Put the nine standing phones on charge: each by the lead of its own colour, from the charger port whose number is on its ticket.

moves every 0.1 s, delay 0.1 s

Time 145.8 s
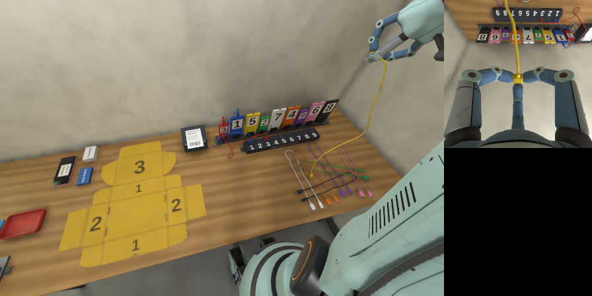C554 R595564374487589544405476521015t500484632i513508631m487507631e555508275

R490553533505500503500
R492553529505500503500
R494553526505500503500
R494555523505500503500
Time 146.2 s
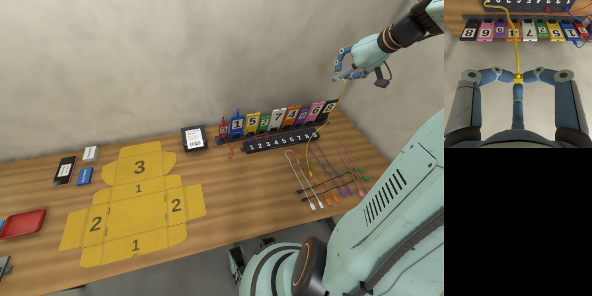C554 R592584386484585549406471519015t500484632i513508631m487507631e559512284

R495555521505500502500
R495555520504501501500
R495556521503501500500
R495555521503501499500
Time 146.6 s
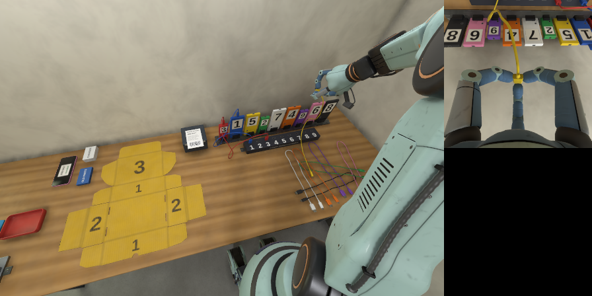C554 R589608395482582554407468518015t500484632i513508631m487507631e564519296

R495555522503502498500
R494547525502502497500
R493539529
R493528530501501499500
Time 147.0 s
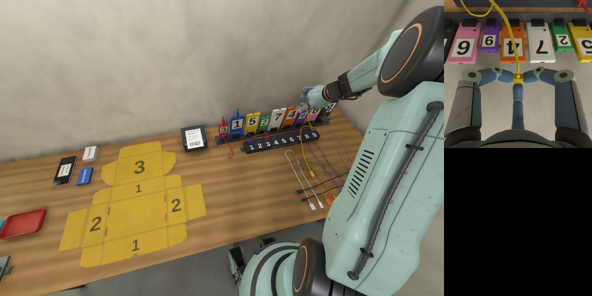C554 R586632407485581556406470518015t500484631i513508631m487507631e566530309

R494519526
R496509515
R498503506t500502499i498498499m502499499
Ri499498499m501500499
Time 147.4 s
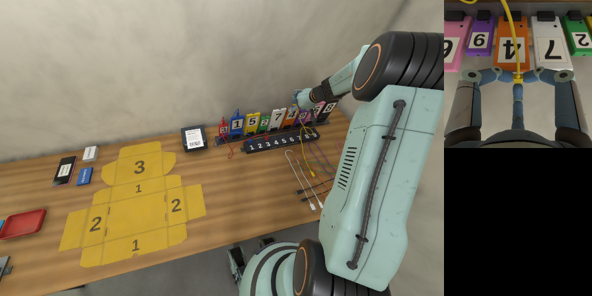C554 R584637414486581557406471519015t500484631i513508631m487507631e567536314

hold
hold
Ri498498499
hold
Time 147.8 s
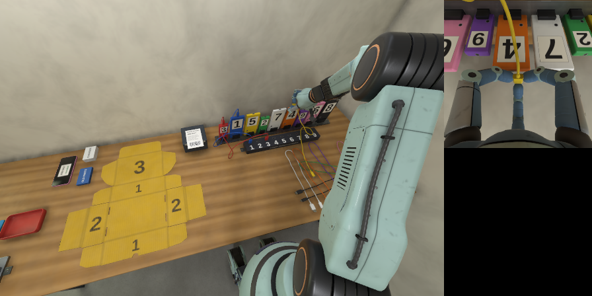C554 R584637414486581557406470519015t500484632i514509632m487508631e567536314

R500499500
hold
hold
hold
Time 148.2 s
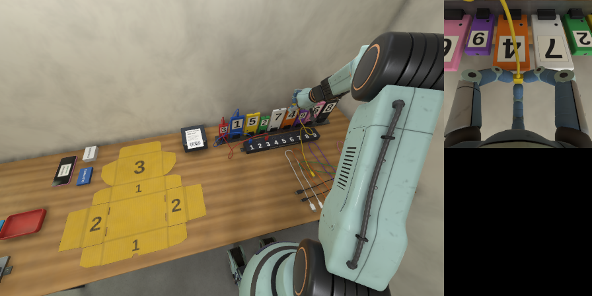C554 R584637414486581557406470519015t500484632i514509632m487508631e567536314

R499505499498500499500t500503499i496497497m503498498
R499510499497500499500i495497497
R499510500497500499500t500504499i494496497m504497498
R500507500t500503499i496497498m503498498
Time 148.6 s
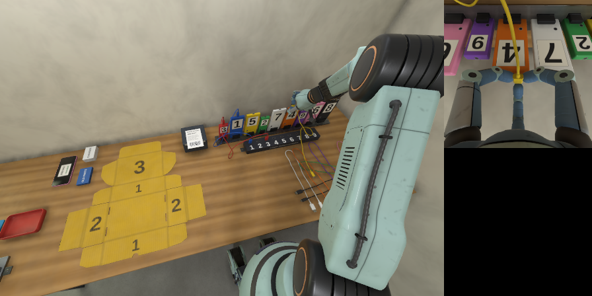C554 R584640414487583555406472520015t500484632i513509631m487507631e566537316

R500505499t500501499i499499499m501499499
R500503498t500499500i502501500m499501500
R500504498t500497500i503501500m498501500
R500504498501500501500
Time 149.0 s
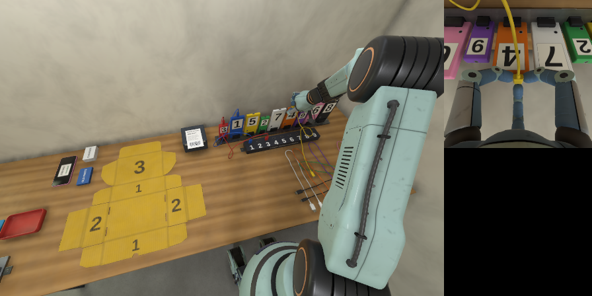C554 R584641414487583554406473520018t500483632i514510632m486509631e567537316

R500503499505500501500
R500503499507500499500t500501500i499499500m502499500
R500503499501503493500m503499500
R499503500495505488500
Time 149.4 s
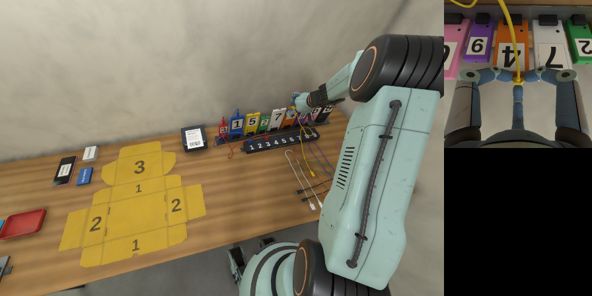C554 R584641414494581558405477521020t500482632i515509632m484510631e565536315

R498503501496505486500m504498500
R499503500498505487500m505498500
R499503500500504489500
R499504500502503491500t500501499m505498500
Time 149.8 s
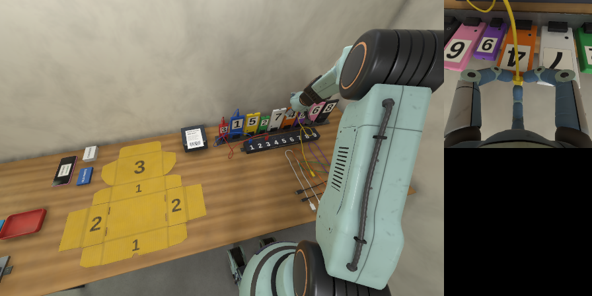C554 R585641414510582557404493527018t500482632i515509632m485508631e560534315

R500504499503503492500m505499500
R499504500505502495500
R499505500507500497500m505499500
R502505499507500499500
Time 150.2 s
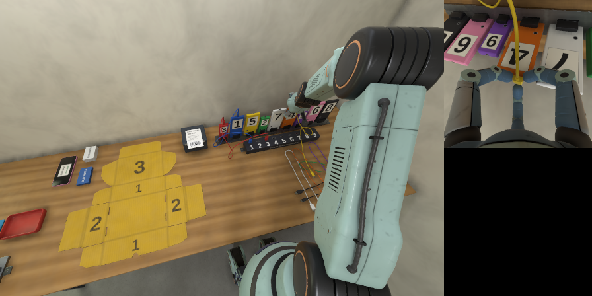C554 R584641414518576563404498529017t500483632i515509632m486507630e557534315

R502504499506499501500m505500500
R501504499505497503500m505500500
R502504500505497506500
R502504500505496509500
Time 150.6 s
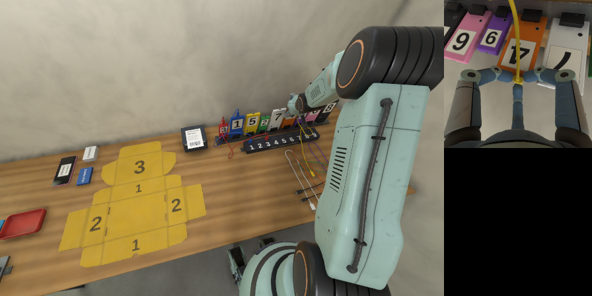C554 R584641414512570570404491526017t500483631i515509632m486508631e559534314

R502504500504494512500
R502504500502494514500m504500499
R501503501499493515500i499501500
R501503501497493514500t500501502i500501501m502500501
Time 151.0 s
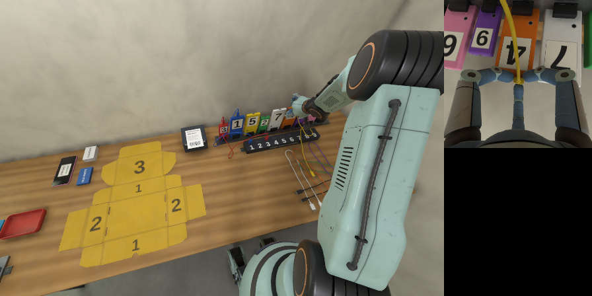C554 R584641415490569572406470515017t500483631i515509632m487509631e566536315

R501502500497495510500t500500501i499500500m501499501
R501502499498497505500t500502500i496498498m503497499
R500501500t500502499m503496498
hold
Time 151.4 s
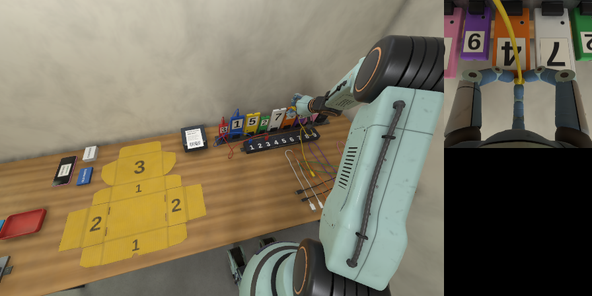C554 R584641414483569570408464513015t500484632i514508632m487508632e569537315

R500500501t500501499i497498498
R500499501t500502499i497498498m504497498
Rt500503499i495497498m506496497
Rm505497497
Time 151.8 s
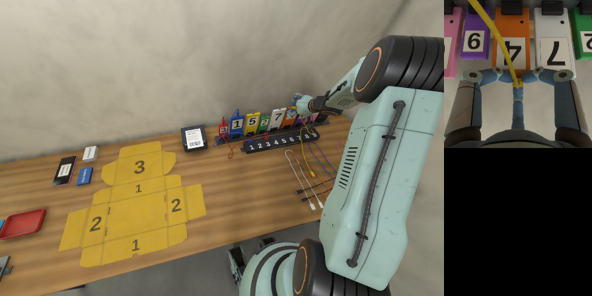C554 R584641414483569570408464513012t500486631i512507631m488507631e569537315

Rt500503498m505497497
hold
hold
R500496499t500505498i494497497m508496495
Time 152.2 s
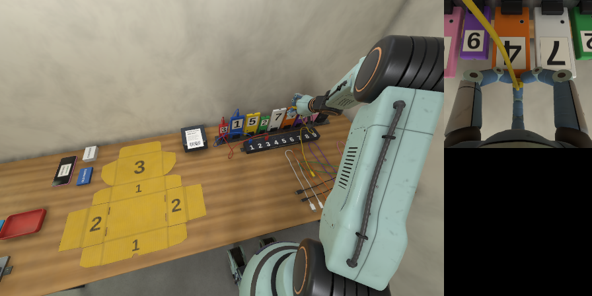C554 R584641414483569570408464513011t500486631i512506631m488507631e569537315

R501490497i494497496
R503490486500501499500t500505498i493497496m509496494
R506494472499501498500
R503500470497503492500m509495494
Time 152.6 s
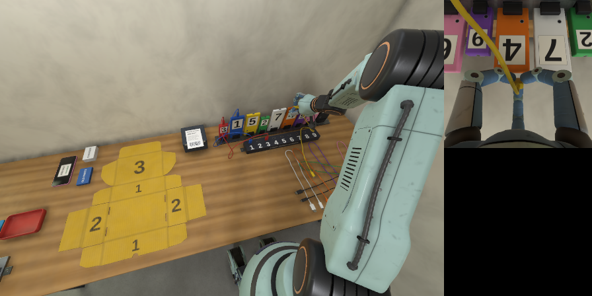C554 R586637408484570570407465514009t500487631i511507630m489507632e568532311

R498506477495505485500
R494509484494507481500t500505497i492495495m510494492
R491512486488507480500t500506496i491494494m512494490
R488516486480507479500t500507496i490494494m512493490
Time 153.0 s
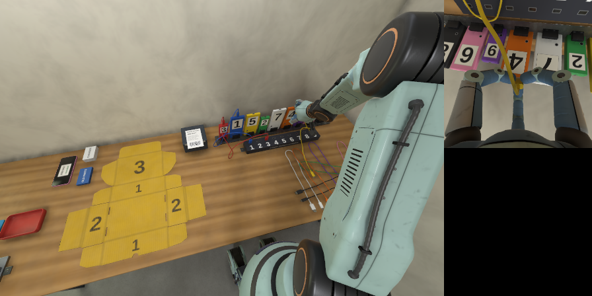C554 R585641400509578562403491524008t500487630i511506630m490506632e560527308

R489514490479506482500
R491511493480505490500i490495494
R492511494481504496500t500505498i492496496m510495492
R492511494481503499500t500503498i494497497m509496493
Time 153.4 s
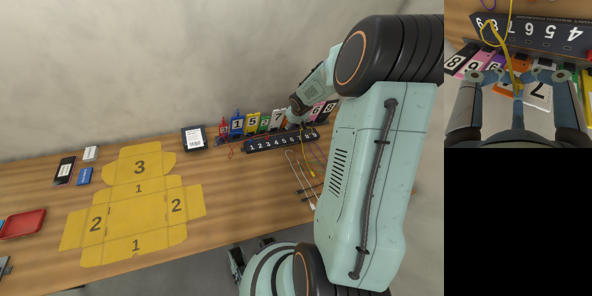C554 R581647395527589536406516530008t500488630i511506630m490506632e553531312

R492513493476504504500
R491516493472504511500t500504498
R491522495474502518500t500505498i493497496m510495492
R493526499479501520500t500506497i492496495m511494491
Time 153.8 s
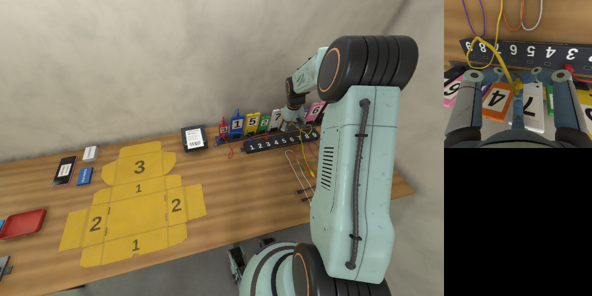C554 R577655391511599496405511528009t500487631i511506631m490506632e556542322

R496526503488500513500t500507497i490495494m512493490
R497523506496500505500t500507496
R498514504t500503498i494498497m509495492
hold
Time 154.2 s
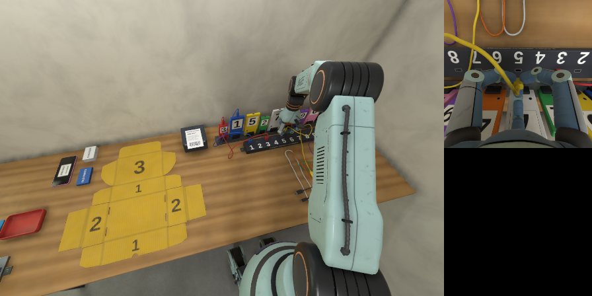C554 R575663393503599489404506527008t500488631i511506630m490506632e559554329

R501500500501500500500
hold
hold
hold
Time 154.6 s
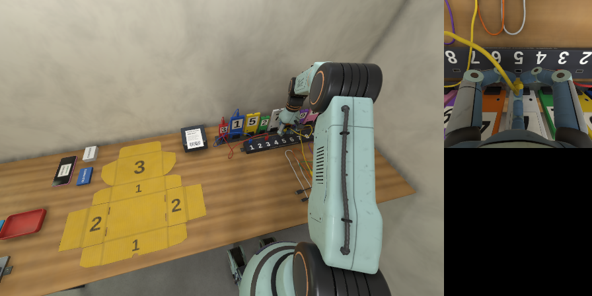C554 R575663393503599490404505527009t500487631i511506631m490506632e559554329

hold
R500501500
R500508498499501500500
R501514495498501499500
R501513496498501499500
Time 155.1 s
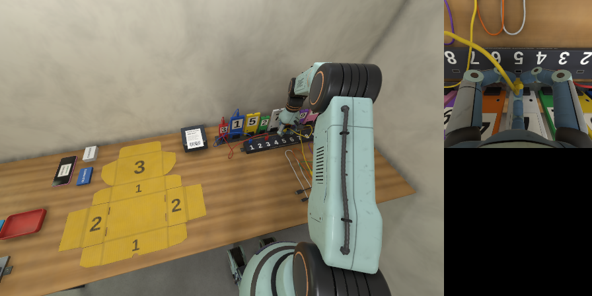C554 R576665392503599489404506528009t500487631i511506631m490506632e559556330

R500509499
R499507501
R499506501
R500506501i494497497m510495491
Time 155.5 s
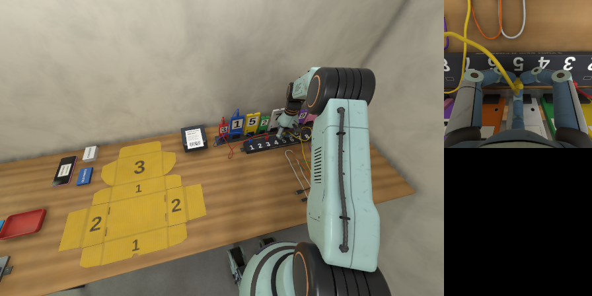C554 R576670392503599488404507529009t500487631i511506631m490506631e559558331

R501506501501500500500t500505498m511495491
R501507500505500501500i493497497
R501508500509500502500t500505498i491497495m511494492
R501506500507500502500t500506497i490496494
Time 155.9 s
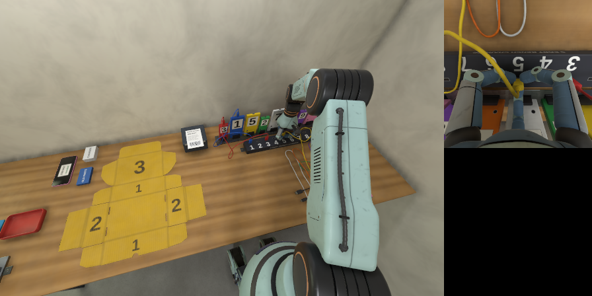C554 R576672393502600495404503529008t500488631i512505631m491506629e560556330

Rt500507497i489496494m511494493
Rt500507496
hold
hold
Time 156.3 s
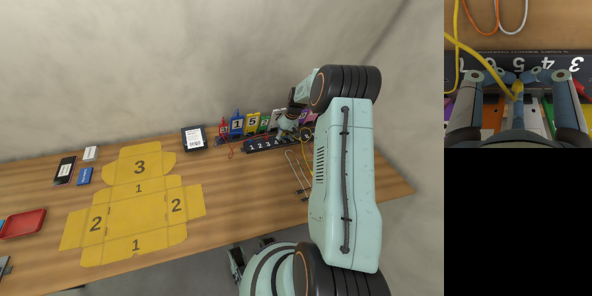C554 R576672393501600497404502529007t500488630i511505630m491506629e560555329

R500502500t500509495i486495492m513492491
R500499500t500509494i486494491
Rt500503498i495498497m505497497
R501499500t500499500i501500500m500500499
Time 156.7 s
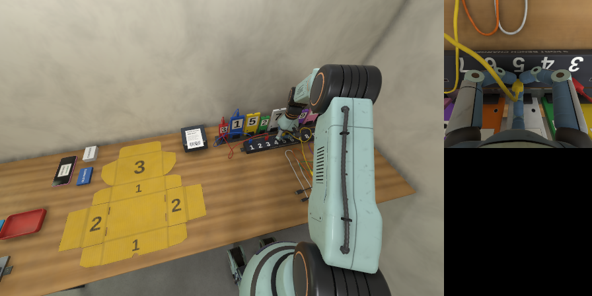C554 R576671393501600497404502529007t500488631i511505631m491506629e560555329

Rt500496500i503502500m498502500
Rt500495499i504502499m497502499
R500500500t500496499
Rt500498500i502501500
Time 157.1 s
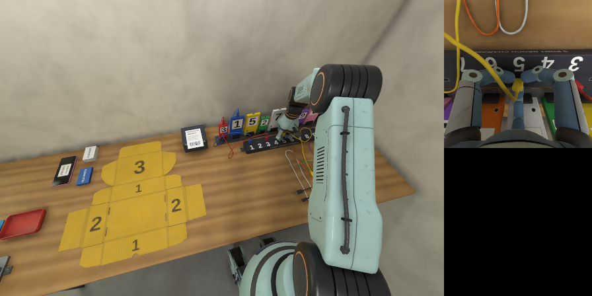C554 R576671393501600497404502529014t500484630i514507630m489508629e560555329

Rt500498501i502502501m497501501
Rt500498502i502502502m496501503
R500499500t500498502m496501503
R500498500501500500500i501502501
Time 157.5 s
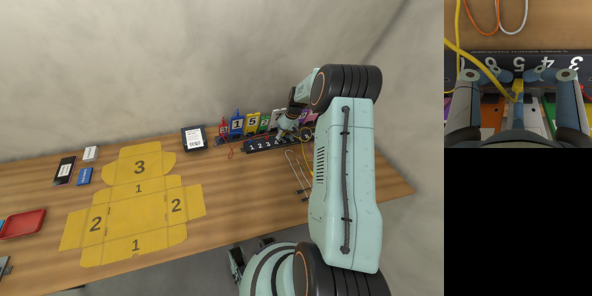C554 R576671393501600497404502529020t500481632i517509631m485509630e560555329

R499496500502499500500t500499501i501501501
R499493501502499501500m499501501
R499491501m499501501
R500491500501500500500
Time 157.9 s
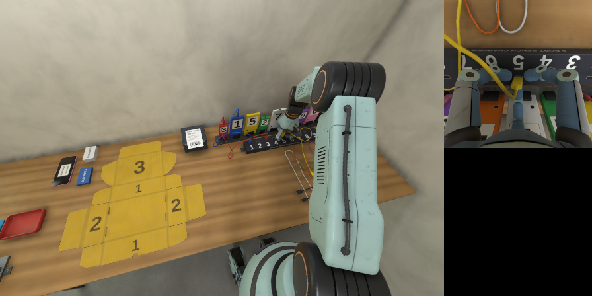C554 R575668393500600499404500528023t500480633i518510632m483510632e560552328

R500494500
hold
hold
Rt500505500i496498500m504497500
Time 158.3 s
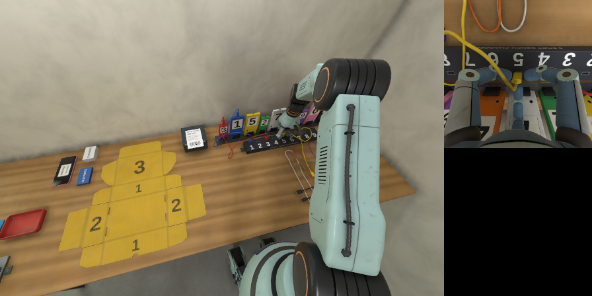C554 R575667393501600500404501528024t500480633i518510632m483510633e560551327

hold
Rt500505500i496498500m504497500
Rt500504500i496498500m504497500
Rt500504500i496498500m504498500
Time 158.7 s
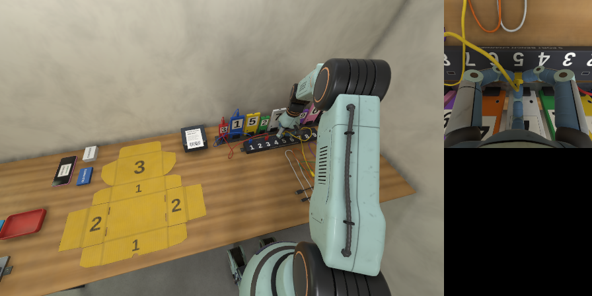C554 R575667393501600500404501528014t500486633i514508633m487507633e560551327

Rt500499500i495498500m505498500
Ri501500500m502499500
Rt500508494i490494492m510494492
Rt500516488i481489482m519490482
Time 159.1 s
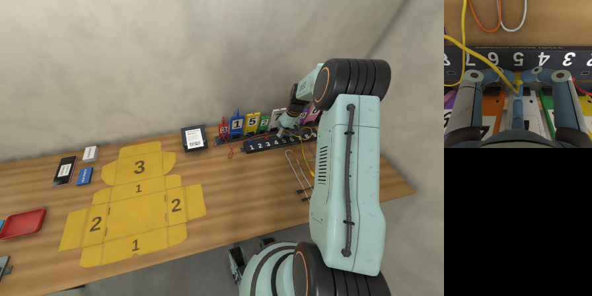C554 R575667393501600500404501528010t500486632i512506633m490505633e560551327

Rt500516489m519490482
Rt500514490
R500500500
R500501500
hold
R500502500
hold
